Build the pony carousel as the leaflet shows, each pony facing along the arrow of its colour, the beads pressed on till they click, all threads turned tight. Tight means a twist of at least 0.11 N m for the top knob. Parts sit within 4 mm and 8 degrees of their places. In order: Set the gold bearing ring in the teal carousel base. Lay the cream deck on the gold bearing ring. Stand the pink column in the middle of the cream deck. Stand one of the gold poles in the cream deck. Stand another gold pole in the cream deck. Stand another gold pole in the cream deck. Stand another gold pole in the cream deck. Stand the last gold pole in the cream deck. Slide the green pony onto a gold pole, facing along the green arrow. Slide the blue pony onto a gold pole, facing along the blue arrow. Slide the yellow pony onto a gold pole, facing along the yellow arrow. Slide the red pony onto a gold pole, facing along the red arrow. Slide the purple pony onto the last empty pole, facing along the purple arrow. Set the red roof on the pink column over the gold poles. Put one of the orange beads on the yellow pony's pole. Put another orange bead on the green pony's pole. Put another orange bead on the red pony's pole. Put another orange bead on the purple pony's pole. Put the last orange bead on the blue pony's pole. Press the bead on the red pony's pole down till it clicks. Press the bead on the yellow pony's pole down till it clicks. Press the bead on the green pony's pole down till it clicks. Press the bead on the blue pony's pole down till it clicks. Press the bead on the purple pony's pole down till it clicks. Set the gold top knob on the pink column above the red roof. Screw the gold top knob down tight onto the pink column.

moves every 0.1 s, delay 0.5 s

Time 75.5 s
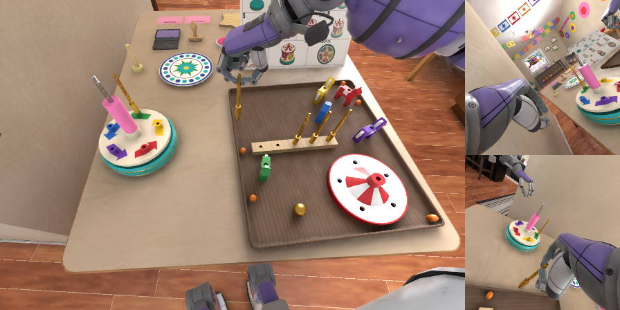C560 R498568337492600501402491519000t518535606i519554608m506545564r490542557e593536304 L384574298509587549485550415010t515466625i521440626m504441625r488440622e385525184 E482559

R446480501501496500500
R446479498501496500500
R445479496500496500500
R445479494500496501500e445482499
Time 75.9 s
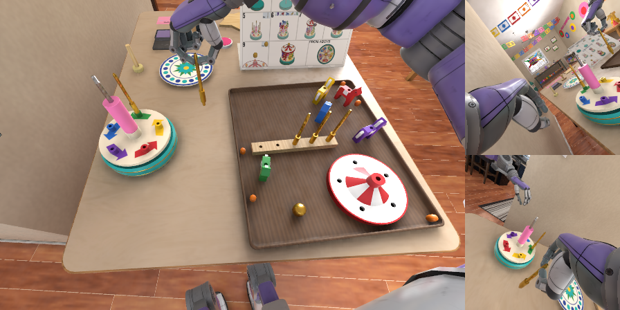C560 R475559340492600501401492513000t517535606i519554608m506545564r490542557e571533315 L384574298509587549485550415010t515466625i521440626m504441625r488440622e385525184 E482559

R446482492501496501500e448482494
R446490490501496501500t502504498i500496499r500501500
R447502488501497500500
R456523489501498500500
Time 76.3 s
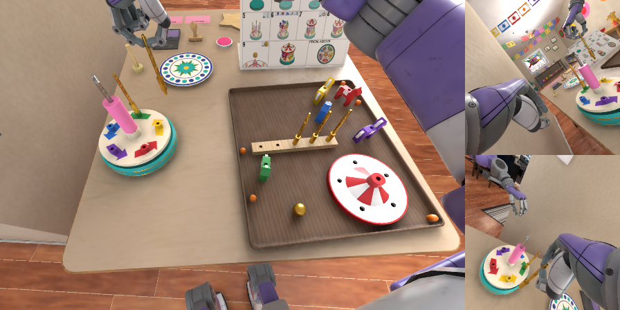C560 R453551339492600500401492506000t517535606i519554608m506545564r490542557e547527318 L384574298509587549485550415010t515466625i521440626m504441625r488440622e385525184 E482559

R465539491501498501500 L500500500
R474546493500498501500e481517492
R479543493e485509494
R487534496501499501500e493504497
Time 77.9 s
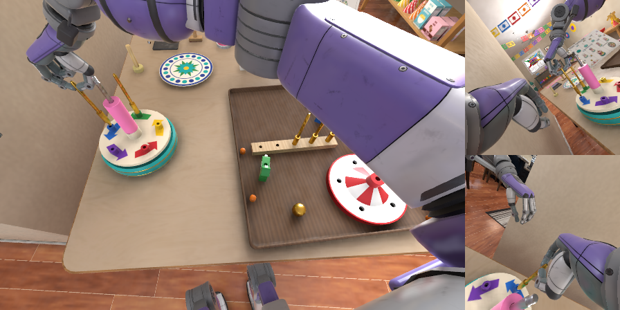C560 R416572330491600500400491497000t519535606i519553608m506545564r490543557e514529309 L384574298509587549485550415010t515466625i521440626m504441625r488440622e385525184 E482559

R500504500
R500503500
Rt499504498i501496497
hold
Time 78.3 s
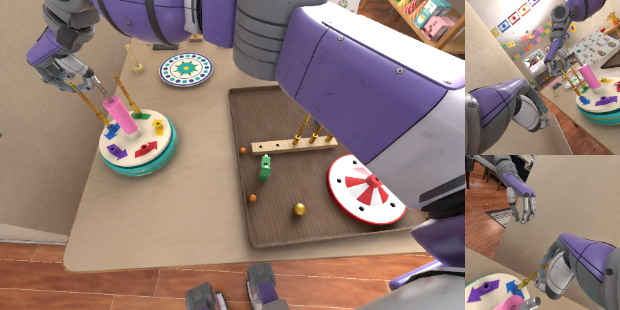C560 R416572330491600501400491497000t519535606i519553608m506545564r490543557e513529309 L384574298509587549485550415010t515466625i521440626m504441625r488440622e385525184 E482559

hold
R500502500
R500504500
R500506501
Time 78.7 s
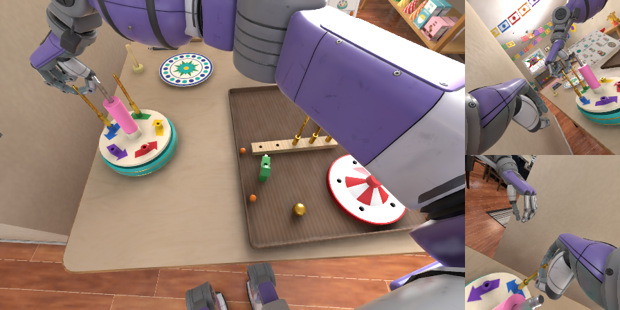C560 R416574330491600500400491497000t518535606i519553608m506545564r490543557e513530309 L384574298509587549485550415010t515466625i521440626m504441625r488440622e385525184 E482559

R500505501
R500503500
hold
hold
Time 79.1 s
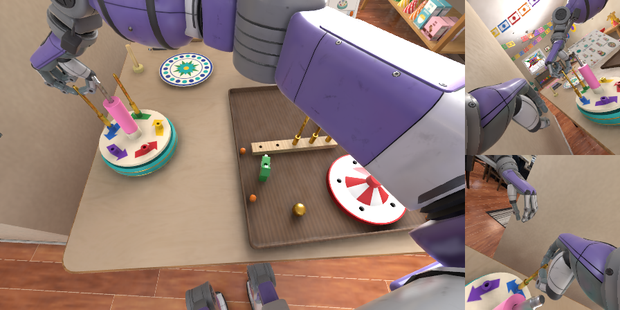C560 R416575330491600501400491497000t517535606i519553608m506545564r490543557e513531309 L384574298509587549485550415010t515466625i521440626m504441625r488440622e385525184 E482559

Rt501503499i501497499
R500499500t500501500i500499500
Rt500499500i500501500
Rt500499500
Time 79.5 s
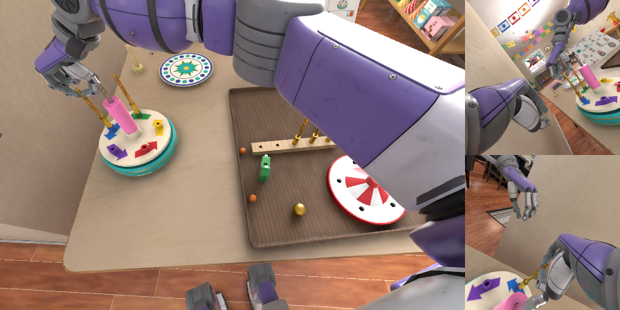C560 R416576330491600501400491497000t517535606i519553608m506545564r490543557e513532308 L384574298509587549485550415010t515466625i521440626m504441625r488440622e385525184 E482559

Rt500498500i500502499
Rt500497500i500502500
Rt500494500i499507500m500500502r500499501
Rt499492501i498511500m500499505r500498505
Rt500496500m500499507r500498506
R500494500i499504500m500499507r500499506
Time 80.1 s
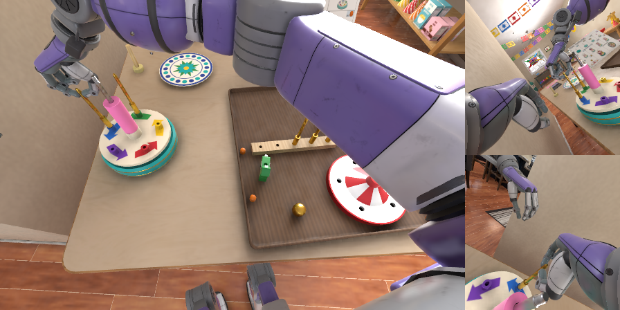C560 R416576330491600501400491497001t517534606i519555608m506545564r490543557e513531308 L384574298509587549485550415010t515466625i521440626m504441625r488440622e385525184 E482559

R500483500t500499500i500504500m500500505r500499504
R502470500t500498500r500500503
R506462500r500500502e504475504
R518463499500501500500m500500501e519474510
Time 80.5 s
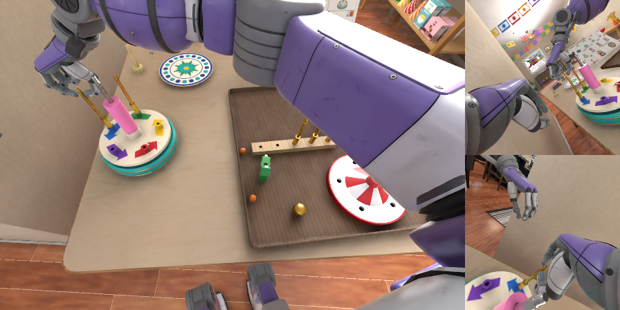C560 R416576330491600501400491497013t517526607i518564608m506544567r490541560e513531308 L384574298509587549485550415010t515466625i521440626m504441625r488440622e385525184 E482559

R536472499500503500500e540480517
R550484498499504500500e555489519
R557496498499504500500e560496516
R557504498499503500500e562501510
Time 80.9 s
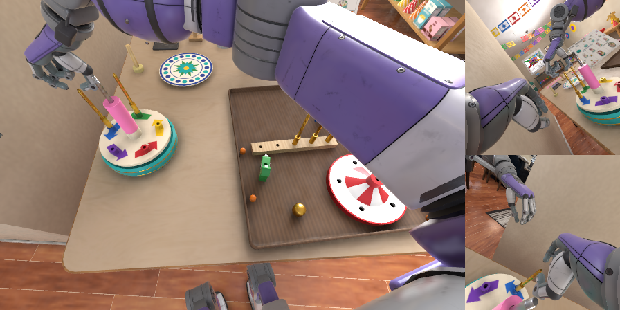C560 R416567330491600500400491497017t517525607i517569608m506544573r490540565e514525309 L384574298509587549485550415010t515466625i521440626m504441625r488440622e385525184 E482559

R557508498499503500500
R556512497499504499500
R557513497499504499500
R557513498499504499500e556505492
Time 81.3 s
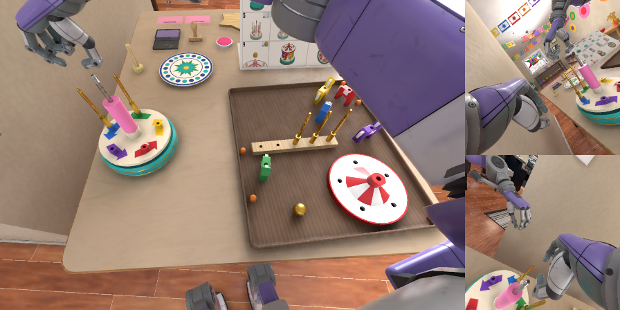C560 R431556329491600501400491501018t517524607i517569608m506544574r490540566e535519316 L384574298509587549484550415010t515466625i521440626m504441625r488440622e385525184 E482559

R556512498499503500500e554505488
R557512498499503500500e553507484
R557512497499504500500e554506479
R556512498500504499500
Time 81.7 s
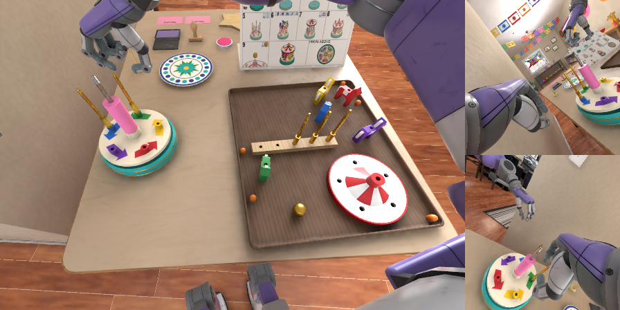C560 R455560328491600501401491507018t517524607i517569608m506544574r490540566e560522317 L384574298509587549485550415010t515466625i521440626m504441625r488440622e385525184 E482559

R556512498500504499500
R555512498499503500500
R556512498499503500500
R556512497499504499500
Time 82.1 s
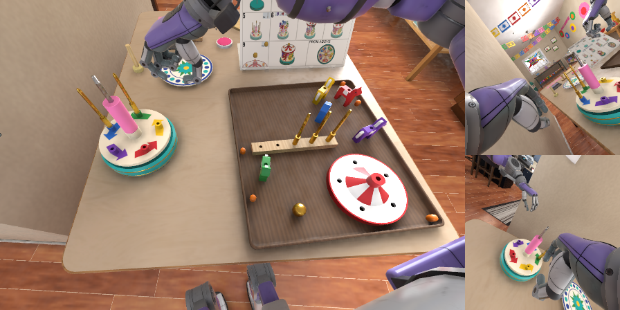C560 R478565328490600501401490512018t517524607i517569608m506544574r490540566e582524311 L384574298509587549485550415010t515466625i521440626m504441625r488440622e385525184 E482559

R555512497500504499500
R555511498500504500500
R556511498500504500500
R553511498499503500500
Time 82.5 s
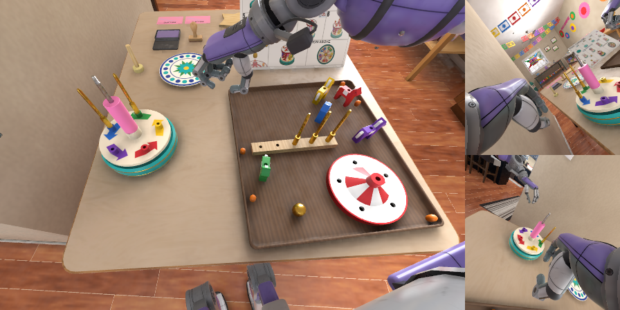C560 R501570327490599502402490517018t517524607i517569608m506544574r490540566e602527298 L384574298509587549485550415010t515466625i521440626m504441625r488440622e385525184 E482559

R549511498499503499500
R540512499
R526515499500502500500
R513513500500501500500
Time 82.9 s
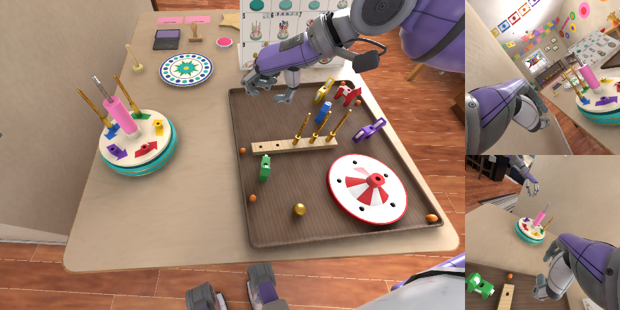C560 R525575327490599503403490523018t517524607i517569608m506544574r490540566e617527280 L384574298509587549485550415010t515466625i521440626m504441625r488440622e385525184 E482559

R505508500
hold
hold
hold
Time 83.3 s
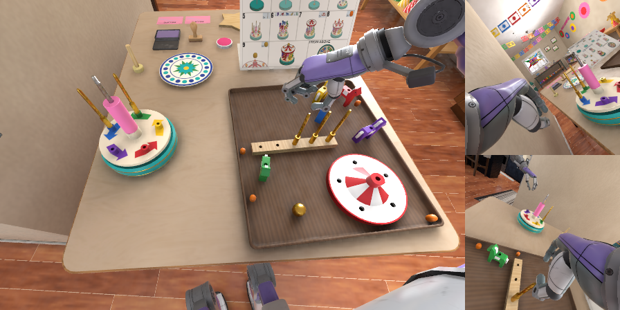C560 R543580326491600503404490527018t517524607i517569608m506544574r490540566e623526268 L384574298509587549485550415010t515466625i521440626m504441625r488440622e385525184 E482559

R500503500t500505500i500495500
R500507500
R500511500i500495500
R500512500t500502500i500495500
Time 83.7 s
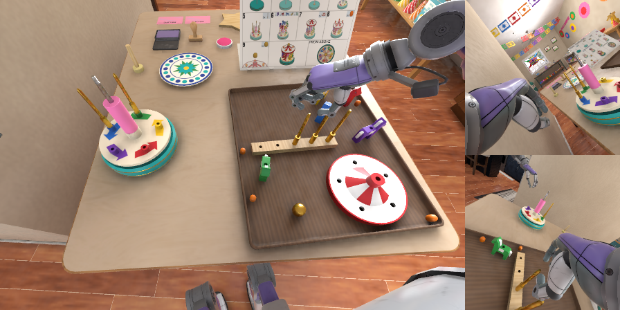C560 R546583326491600503404490528018t517524607i517569608m506544574r490540566e623526268 L384574298509587549485550415010t515466625i521440626m504441625r488440622e385525184 E482559

R500511500i501495500
R500509500t500502500i501495500
R500506500t500503500i501495500
R500504500t500504500i500495500
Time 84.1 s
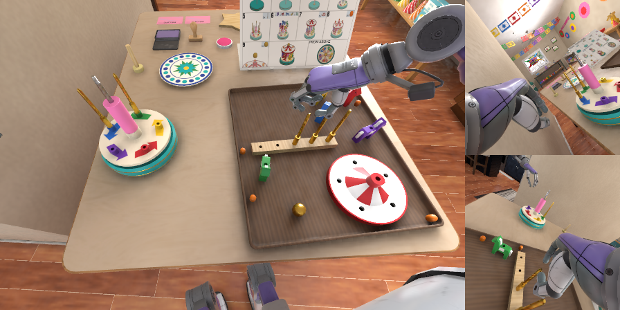C560 R546585326491600503404490528011t517529607i517565608m506544574r490540566e623526268 L384574298509587549485550415010t515466625i521440626m504441625r488440622e385525184 E482559

Rt500504500i500495500
Rt500504500i500495500
Ri500495499
Rt500500498i500498498
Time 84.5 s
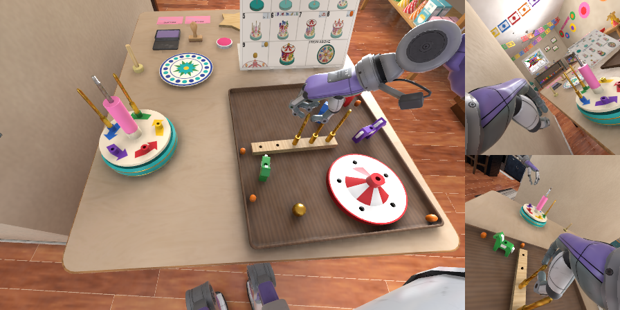C560 R545589326491600503404490528005t517531607i519558608m506544574r490540566e623526269 L384574298509587549485550415010t515466625i521440626m504441625r488440622e385525184 E482559

Rt501502497i501496497m500500497r500500497
Rt501503497
Rt501505498i501496498m500500497r500500497
Rt500504499m500500497r500500497
R500498500m500500497r500500497
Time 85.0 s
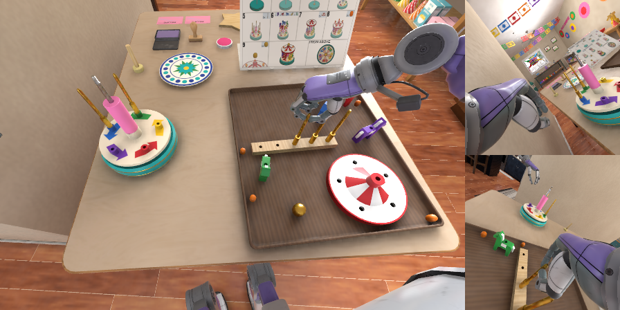C560 R545589326491600503404490528000t517534607i519554609m507544574r490540566e623526269 L384574298509587549485550415010t515466625i521440626m504441625r488440622e385525184 E482559

R500495500m500500497r500500497
R500491500m500500497r500500497
R500489500
R500488500m500500497r500501498
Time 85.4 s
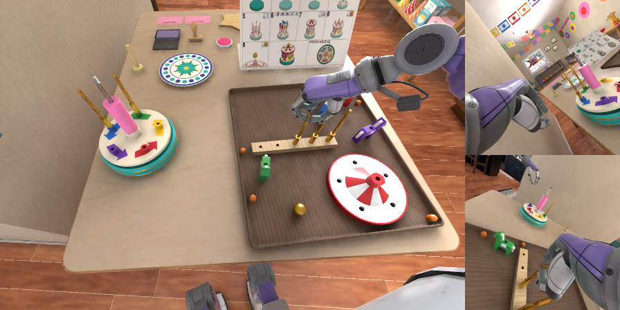C560 R545589326491600503404490528000t518535606i519553608m507544570r490540562e623526269 L384574298509587549485550415010t515466625i521440626m504441625r488440622e385525184 E482559

R500488500
R500490500
R499493500m500501499r500501499
R499496500
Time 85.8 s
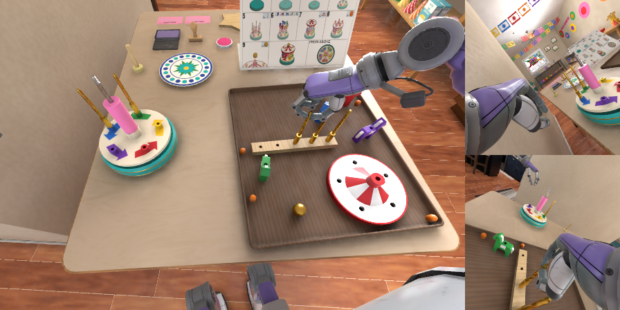C560 R546586326491600503404490528000t517535606i519553608m507544567r490540558e623526268 L384574298509587549485550415010t515466625i521440626m504441625r488440622e385525184 E482559

hold
hold
hold
R489498501
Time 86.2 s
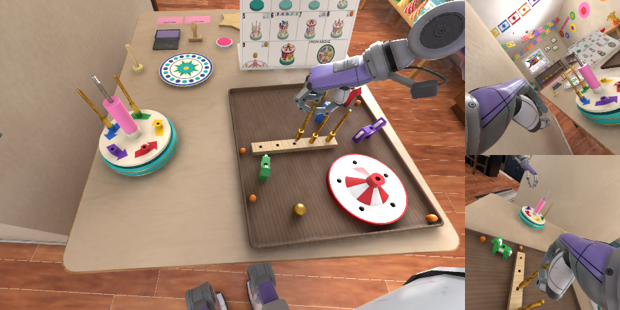C560 R546582326491600503404490528000t517535606i519553608m507544564r490542557e623525267 L384574298509587549485550415010t515466625i521440626m504441625r488440622e385525184 E482559

R475496502500499500500
R461494503500497500500
R453493504500497500500e482505537
R447492504500497500500e476503542
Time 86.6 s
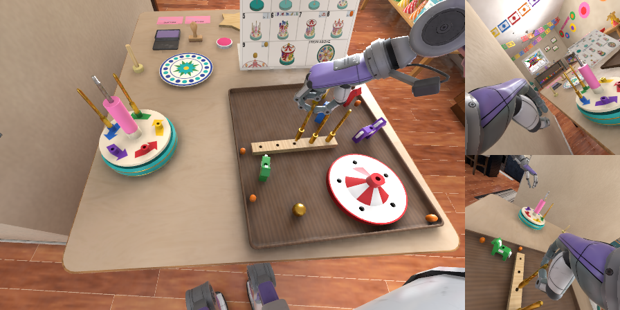C560 R545582326491600503404490528000t517535606i519553608m507545564r490542556e623525268 L384574298509587549485550415010t515466625i521440626m504441625r488440622e385525184 E482559

R445491505501496500500e472500543
R444491505501496500500
R445490505501497500500
R445491504500497500500
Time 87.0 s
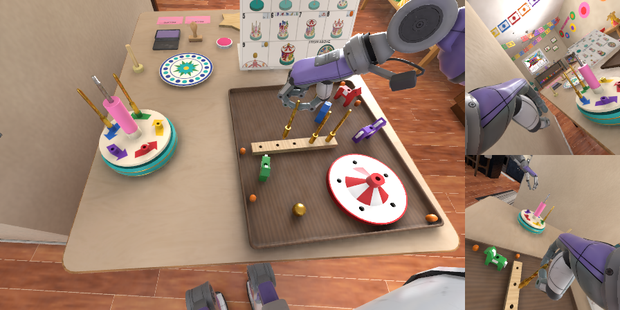C560 R531580327491600502404491525000t517535606i519553608m507545564r490542556e618528278 L384575298509587549485550415010t515466625i521440626m504441625r488440622e385525184 E482559

R444491504500497500500
R444491505501497501500
R444491505501496501500e453495528
R445491505501496501500e452493524
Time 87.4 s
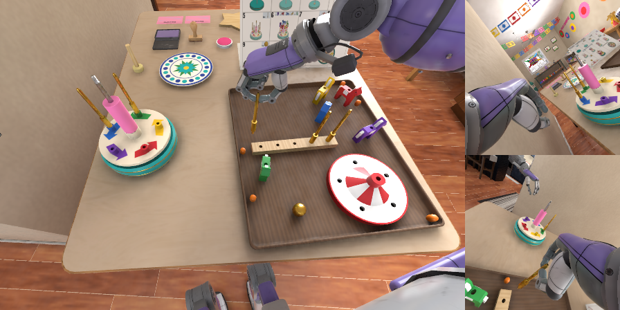C560 R508576329491600502402491520000t517535606i519553608m507545564r490542556e604527296 L384574298509587549485550415010t515466625i521440626m504441625r488440622e385525184 E482559

R444490504501497500500
R445491504501497500500
R445491505501497500500
R450493505500497501500
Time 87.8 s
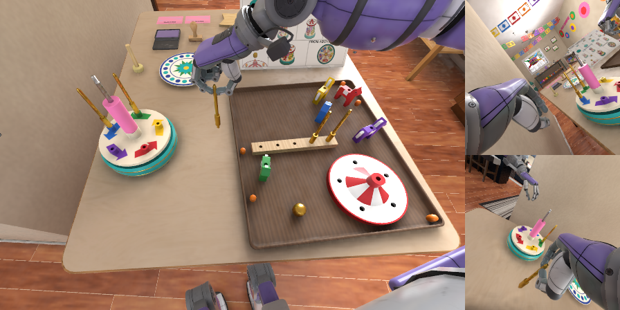C560 R485572330491600502402491515000t517535606i519553608m507545564r490542556e585527310 L384574298509587549485550415010t515466625i521440626m504441625r488440622e385525184 E482559

R456495504500497501500e455497505
R473505503
R487513501
R497512501
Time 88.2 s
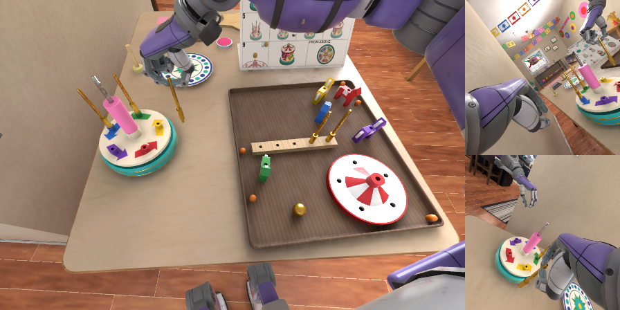C560 R462569332492600502401492510000t517535606i519553608m507545564r490542556e563525317 L384574298509587549485550415010t515466625i521440626m504441625r488440622e385525184 E482559

hold
hold
hold
R500501501
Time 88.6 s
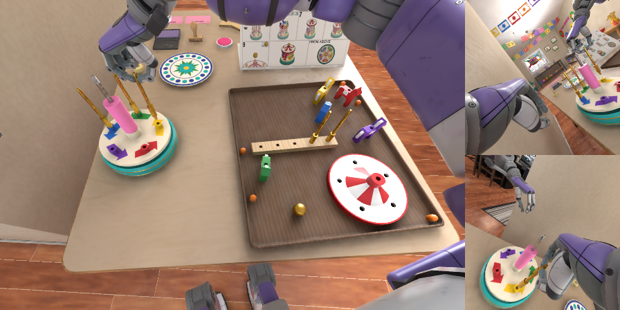C560 R449570333491600501401491507000t517535606i519553608m507545564r490542556e550526318 L384574298509587549485550415010t515466625i521440626m504441625r488440622e385525184 E482559

R499502502
R498502501
hold
R500502500
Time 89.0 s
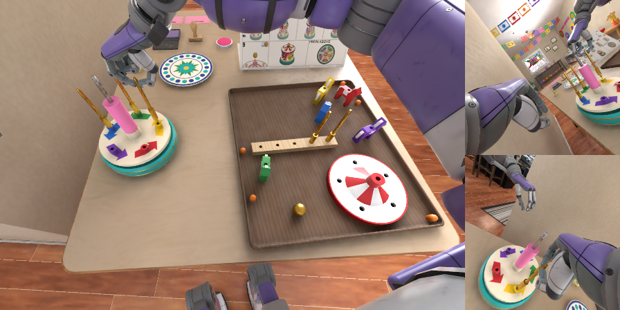C560 R449571333491600502401491507000t517535606i519553608m507545564r490542556e550527318 L384574298509587549485550415010t515466625i521440626m504441625r488440622e385525184 E482559

R500503500
R500504500
R500504500
hold
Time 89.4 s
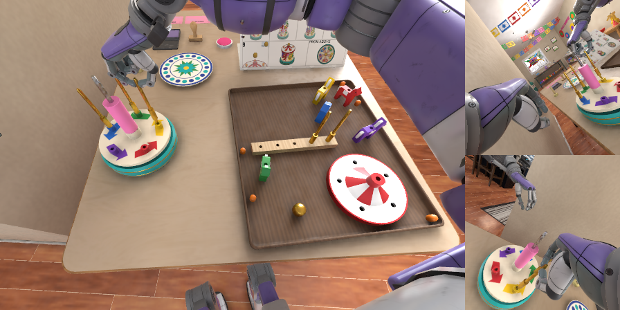C560 R448571333491600502401491507000t517535606i519553608m507545564r490542556e549527318 L384574298509587549485550415010t515466625i521440626m504441625r488440622e385525184 E482559

R500502500
R500502500
hold
R500501500
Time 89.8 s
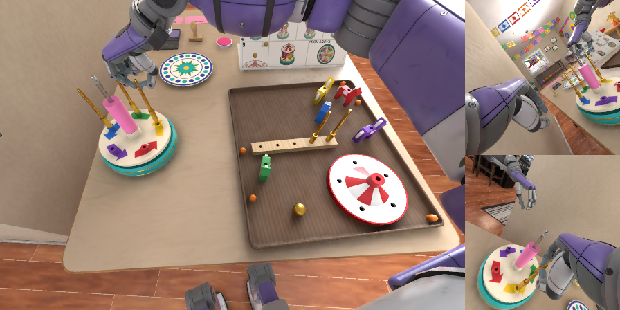C560 R448573333491600502401491507000t517535606i519553608m507545564r490542556e549528318 L384574298509587549485550415010t515466625i521440626m504441625r488440622e385525184 E482559

R500499500t502504498
R500497500
R501497499
R501498498
R501499498
R500500499
R500502500
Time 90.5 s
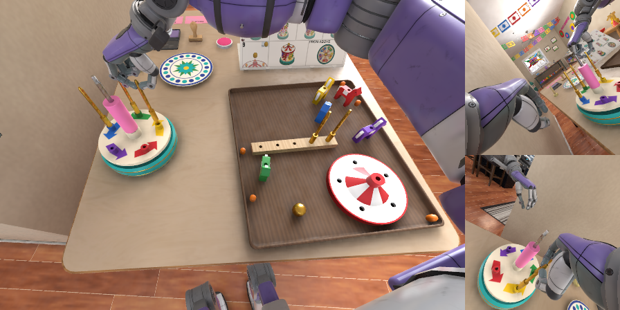C560 R448572333491600502401491507000t518535606i519553608m507545564r490542556e549528318 L384574298509587549485550415010t515466625i521440626m504441625r488440622e385525184 E482559

R500503500
R500504500
R500505500
hold
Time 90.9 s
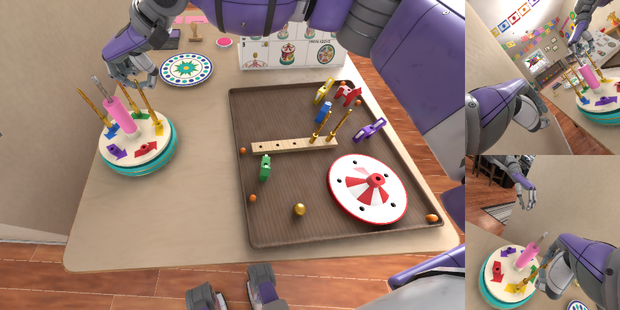C560 R448572333491600502401491507000t519535606i519553608m507545564r490542556e550527318 L384574298509587549485550415010t515466625i521440626m504441625r488440622e385525184 E482559

hold
hold
R500500500
R500498500t500503499
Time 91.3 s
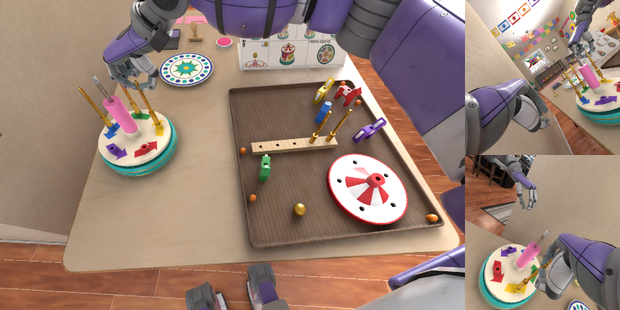C560 R448573333491600502401490507000t519535606i519553608m507545564r490542556e550528318 L384574298509587549485550415010t515466625i521440626m504441625r488440622e385525184 E482559

R500498501
R500499502
hold
hold
R500502500
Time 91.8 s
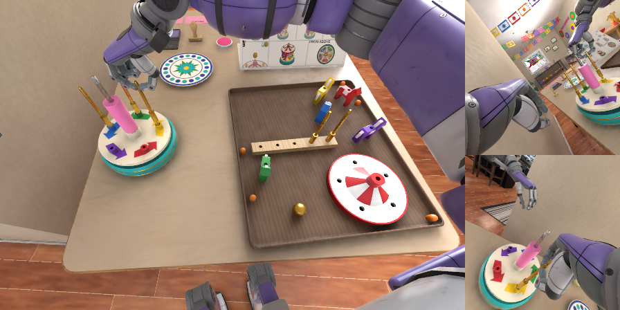C560 R448573333491600502401491507000t519535606i519553608m507545564r490542556e550528318 L384574298509587549485550415010t515466625i521440626m504441625r488440622e385525184 E482559

R500503500
R500504500
R500505500
R500505500
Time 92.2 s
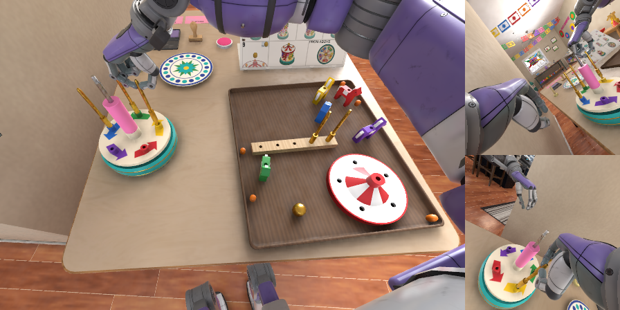C560 R448572333491600502401491507000t518535606i519553608m507545564r490542556e550528318 L384574298509587549485550415010t515466625i521440626m504441625r488440622e385525184 E482559

hold
hold
hold
R500498500
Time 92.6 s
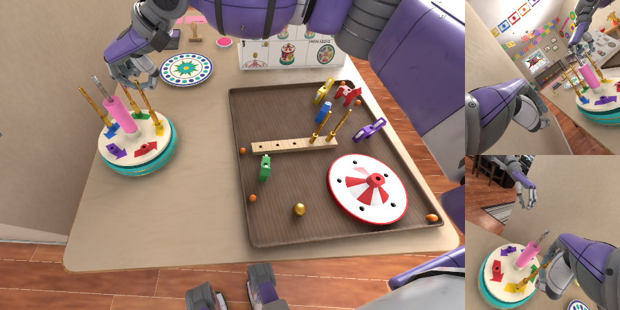C560 R448574333491600502401491507000t518535606i519553608m507545564r490542556e550529318 L384574298509587549485550415010t515466625i521440626m504441625r488440622e385525184 E482559

R500496500
R501495501
R501495502
hold
